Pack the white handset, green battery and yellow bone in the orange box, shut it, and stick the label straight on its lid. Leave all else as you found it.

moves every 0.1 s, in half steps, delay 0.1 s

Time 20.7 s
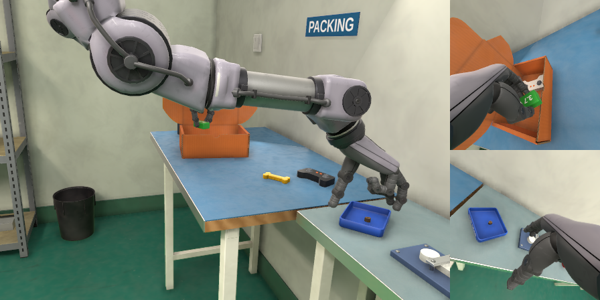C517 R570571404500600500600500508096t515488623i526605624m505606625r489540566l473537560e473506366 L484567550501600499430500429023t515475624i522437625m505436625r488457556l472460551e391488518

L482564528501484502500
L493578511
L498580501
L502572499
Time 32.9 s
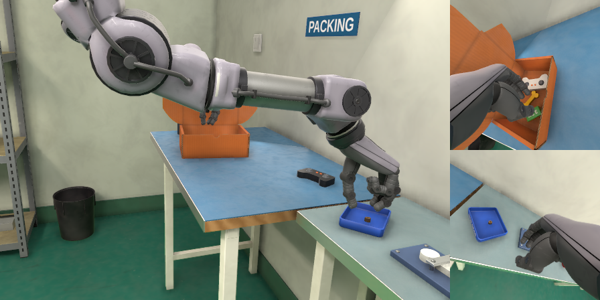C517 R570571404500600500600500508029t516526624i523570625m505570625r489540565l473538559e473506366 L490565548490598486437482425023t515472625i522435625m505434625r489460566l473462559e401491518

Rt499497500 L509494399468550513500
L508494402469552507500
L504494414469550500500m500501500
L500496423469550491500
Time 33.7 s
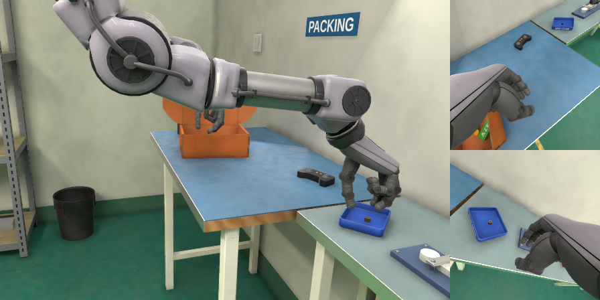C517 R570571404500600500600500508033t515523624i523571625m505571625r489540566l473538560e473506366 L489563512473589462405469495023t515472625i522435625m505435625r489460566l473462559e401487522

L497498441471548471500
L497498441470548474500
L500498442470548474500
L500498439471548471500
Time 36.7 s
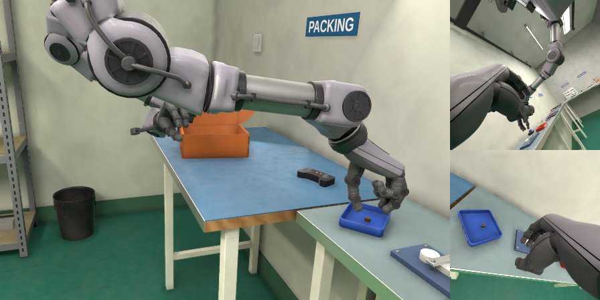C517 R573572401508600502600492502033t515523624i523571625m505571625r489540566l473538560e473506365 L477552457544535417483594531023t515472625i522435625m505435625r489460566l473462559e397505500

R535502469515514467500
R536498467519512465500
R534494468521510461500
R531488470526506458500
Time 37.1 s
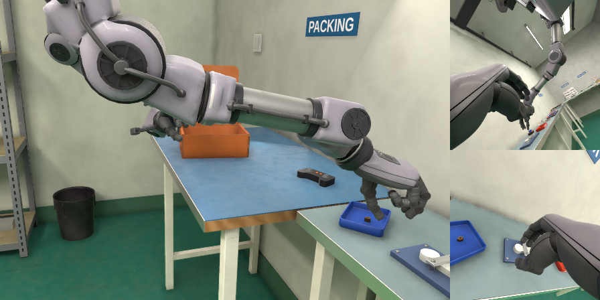C517 R581572396529595510595471491033t515523624i523571625m505571625r489540566l473538560e472508361 L477552457544535417483594531023t515472625i522435625m505435625r489460566l473462559e397505500

R519484474531500458500
R511480472533494459500
R505480466534488460500
R504482460536482467500
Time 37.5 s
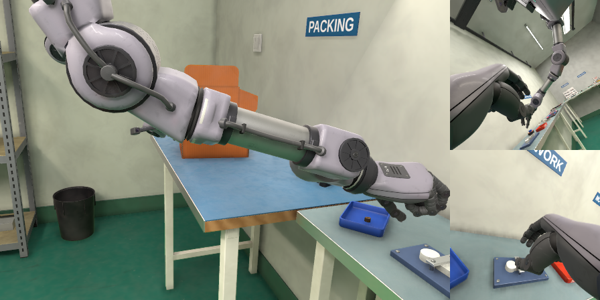C517 R587568391555579528583448482033t515523624i523571625m505571625r489540566l473538560e471510354 L477552457544535417483594531023t515472625i522435625m505435625r489460566l473462559e397505500

R500482462535472476500
R495480468534466486500
R486480473536462497500
R478484479535458507500
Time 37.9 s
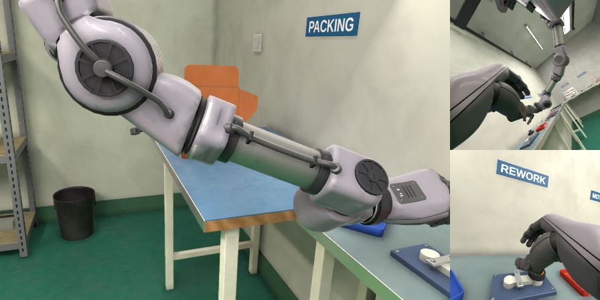C517 R587563384559556558576438483033t515523624i523571625m505571625r489540566l473538560e474508343 L477552457544535417483594531023t515472625i522435625m505435625r489460566l473462559e397505500

R469492477534458517500
R463498473530458526500
R455502469526458536500
R457498468522462540500
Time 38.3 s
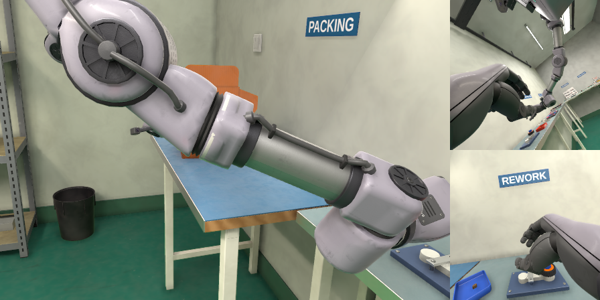C517 R580561381535547581586449492033t515523624i523571625m505571625r489540566l473538560e478505338 L477552457544535417483594531023t515472625i522435625m505435625r489460566l473462559e397505500

R465490477520468541500
R477476486521474539500
R492466495518480534500
R500462500516484530500
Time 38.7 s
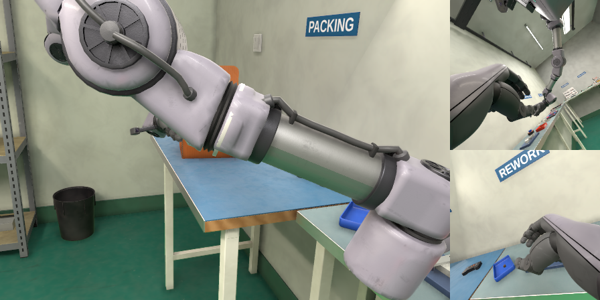C517 R571559376503538592596475508033t515523624i523571625m505571625r489540566l473538560e481503333 L477552457544535417483594531023t515472625i522435625m505435625r489460566l473462559e397505500

R502464503514486527500
R502468503510490524500
R502476503507492519500
R499482503505494516500
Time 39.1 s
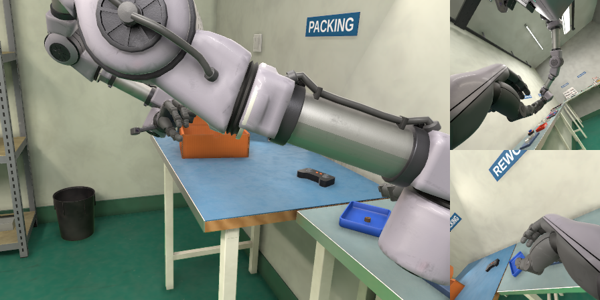C517 R571551376487528595598493516033t515523624i523571625m505571625r489540566l473538560e484500332 L477552457544535417483594531023t515472625i522435625m505435625r489460566l473462559e397505500

R501488502503496510500
R500494500
hold
hold
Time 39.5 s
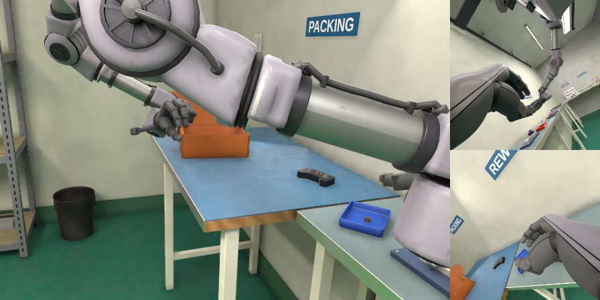C517 R571549377482524595598500519033t515523624i523571625m505571625r489540566l473538560e485499332 L477552457544535417483594531023t515472625i522435625m505435625r489460566l473462559e397505500

B500500501
B502504506
B507511516
B512520528
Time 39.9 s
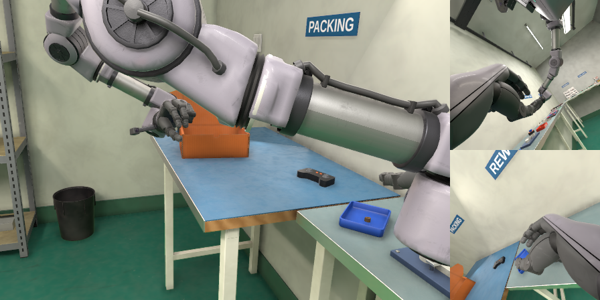C517 R571549378481525595598500520033t515523624i523571625m505571625r489540566l473538560e485499333 L476553458545535418483594531023t515472625i522435625m505435625r489460566l473462559e396505500

B516528539
B520536551
B523542560
B526548568
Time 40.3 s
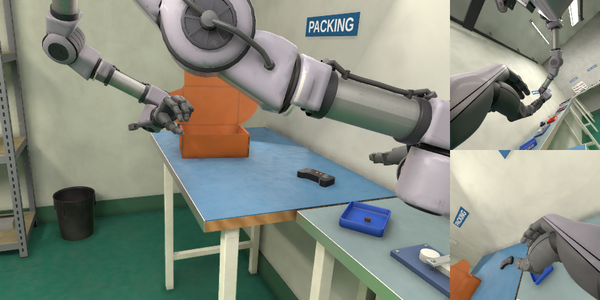C517 R578549410470524592595500531033t515523624i523571625m505571625r489540566l473538560e497499352 L475553478554535424479594528023t515472625i522435625m505435625r489460566l473462559e391505509

L499500503 B528552574
B530557580
B531558581
B531559583
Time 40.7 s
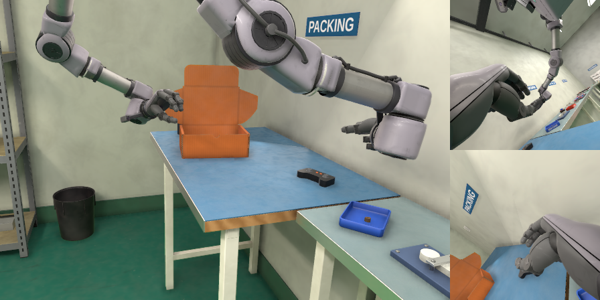C517 R581548476448524582585500553033t515523624i523571625m505571625r489540566l473538560e517499404 L464552517571535439473594523023t515472625i522435625m505435625r489460566l473462559e373505528

B531559584
B530557581
B529554576
B527551571
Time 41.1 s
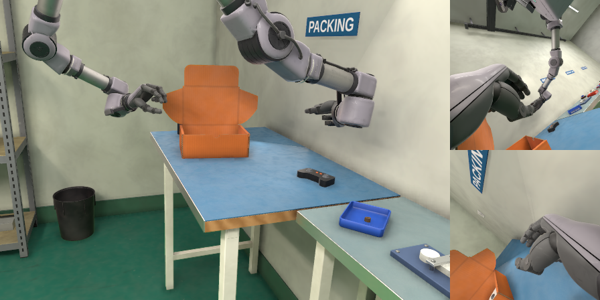C517 R568549537431524568570500571033t515523624i523571625m505571625r489540566l473538560e523499452 L445553550583535457469594516023t515472625i522435625m505435625r489460566l473462559e354505540

B523544561
B520537553
B517529543
B513522533
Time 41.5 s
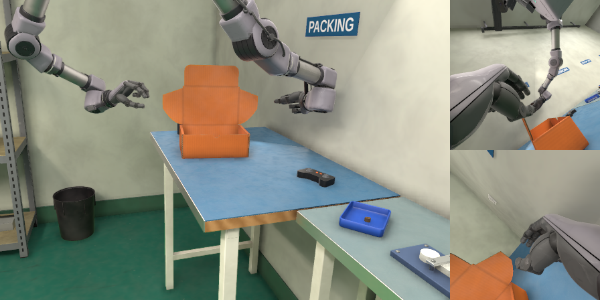C517 R551549577421524556558500582033t515523624i523571625m505571625r489540566l473538560e520499485 L427552570589535470466594511023t515472625i522435625m505435625r489460566l473462559e340505545

B509514521
hold
hold
hold
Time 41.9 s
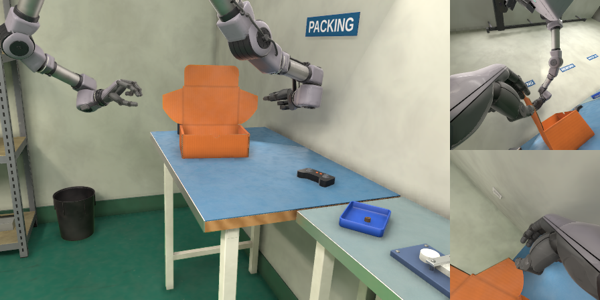C517 R547549585419524553555500584033t515523624i523571625m505571625r489540566l473538560e519499493 L423552574590535474466594509023t515472625i522435625m505435625r489460566l473462559e337505546

hold
hold
hold
hold
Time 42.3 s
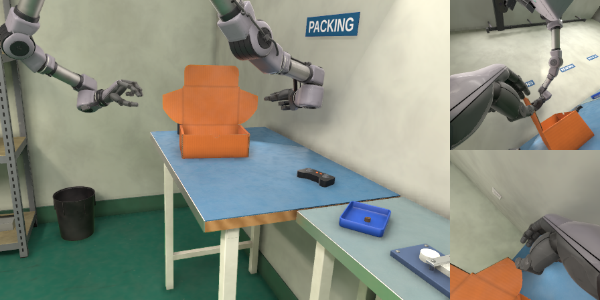C517 R547549585419524553555500583033t515523624i523571625m505571625r489540566l473538560e519499493 L423552574590535474466594510023t515472625i522435625m505435625r489460566l473462559e337505546

R497500502 L507500500t500497500i500502500m500501500
R491500505 L518500499t500494500i500505500m500505500
R485500509 L536500497
R481500511 L547500497t500494500i500505500m500505500
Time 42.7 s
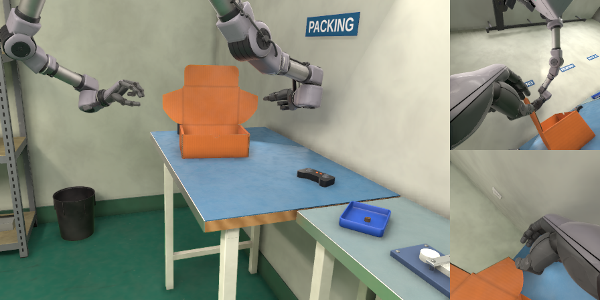C517 R546549586419524553555500583033t515523624i523571625m505571625r489540566l473538560e518500493 L426553574590535474466594509016t515468625i522438625m505438625r489460566l473462559e338506546

R478500514 L553500498t500495500i500505500m500505500
R477500512 L553500498t500495500i500505500m500505500
R483500510 L541502498t500494500i499505500m500505500
R488502507 L528500499t500494500i499505500m500505500
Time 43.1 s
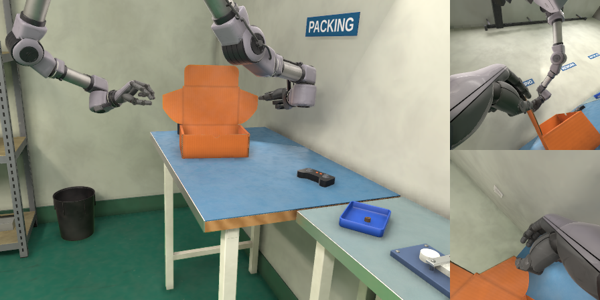C517 R541548588419524553555500584033t515523624i523571625m505571625r489540566l473538560e514503492 L436553573590535474466594509003t515462625i521444625m505444625r489460566l473462559e344510544

Lt500498499i500503500m500501500
L503500501t500491497i500505498m500504498r500500499l500500499
Lt502482493i499509496m500508496r500500497l500500498
Lt503473488i499513494m500512494l500500497
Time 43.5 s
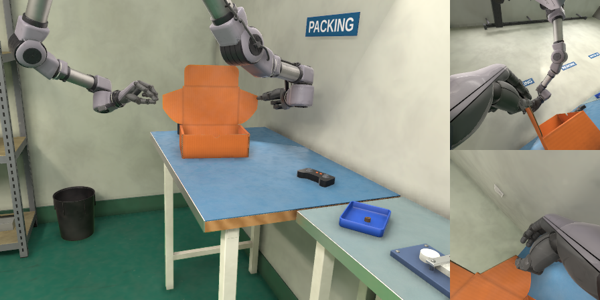C517 R540549589419524553555500583033t515523624i523571625m505571625r489540566l473538560e513503493 L439553573590535474466594510000t515456624i521447625m505449624r489460565l473462558e346511543

R500500500 Lt503481492i499510496m500507496r500500497
Lt501492497i500505498m500502499r500500497l500500498
R495500499t500503500i500498500m500497500 Lt500500499i500501500m500498501r500500497l500500498
R487500498t500504500i500496500m500496500 L503500501r500500497l500500498
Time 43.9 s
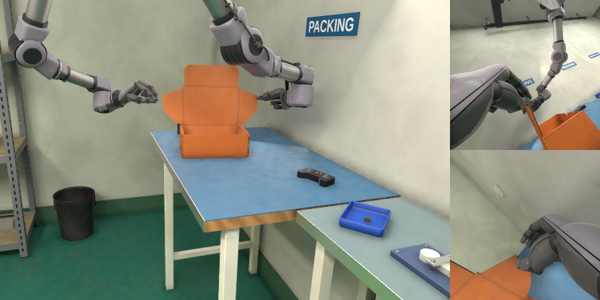C517 R540549589419524553555500583033t515523624i523571625m505571625r489540566l473538560e513503493 L439553573590535474466594510000t515455624i521446625m505449624r489460561l473462556e346511543

R475500497m500496500 L504500500r500499498l500499498
R462500495t500503500i500496500m500496500 L507500500i500502499
R460500492t500503500i500496500m500496500 L508500502r500499501l500499500
R468500494m500496500 L510500501
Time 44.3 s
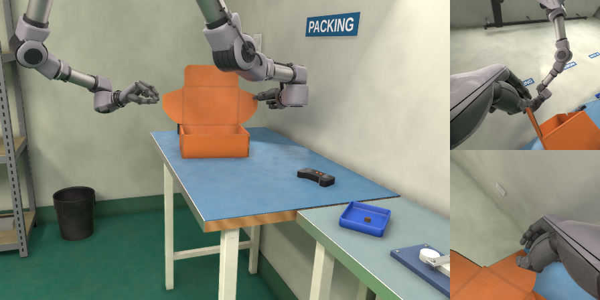C517 R534549588419524553555500584024t515527624i522566625m505566625r489540566l473538560e508508489 L440553573590535474466594509000t515457623i521447625m505448625r488459559l473462554e347512543

R485500498t500503500i500496500m500496500 L511500503m500501500l500500501
Rt500503500i500496500m500496500 L511498503
Rt500503500i500496500m500496500 L511500503
Rt500503500i500496500m500496500 L510500501i500502499
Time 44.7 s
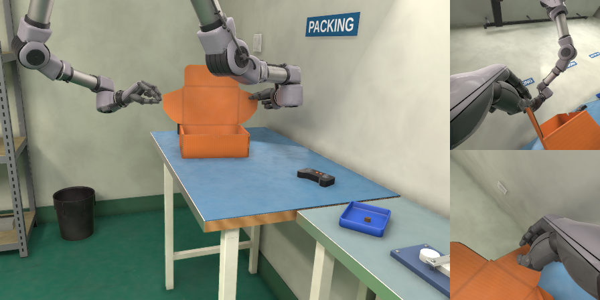C517 R531549588419524554555500583014t515531624i522561625m505560625r489540566l473538560e504510487 L442553574590535474466594510000t515457623i521446625m505449625r488458560l473461555e349513543

R500500496t500503500i500496500m500496500 L511500498
R500500493501500502500t500503500i500496500m500495500 L510500494t501497500
R500500484502502503500t500503500i500496500m500495500 L513500483501498502500
R499500472502508503500t500501500i500496500m500501500 L515500470500496504500t501496500i500503500
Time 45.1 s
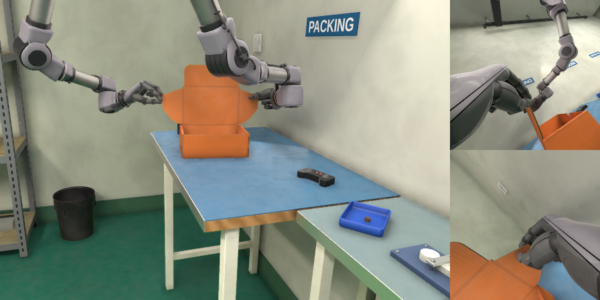C517 R531549587419524554555500583008t515534624i521556625m505557626r489540566l473538560e504511486 L444553573590535474466594510000t515457624i521446625m505449625r488458560l473461555e350513543

R494502464502516503500t500498500i500495500 L517498462500496504500
R489504462503524505500t501502500i500499500m500496499 L521498461500496504500t501490496i499507498m500503498r500500501
R484504465503528505500t501510498i500496498m500491497r500500498l500500498 L528498465500494504500t502482492i499511496m500507496r500500499l500500499
R481502465503530505500t502517494i499492496m500489496r500500497 L531498467500494504500t502480491i499511495m500508495r500499498l500499498
